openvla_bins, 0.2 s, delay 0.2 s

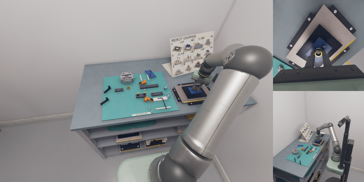R 419 -23 815, 0 66 75, 81 44 -39, 23. Base. Head -9 49. Camera 660, 0 -66 -75

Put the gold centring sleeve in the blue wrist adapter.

128 130 130 128 128 128 0 128 128 128 128 128
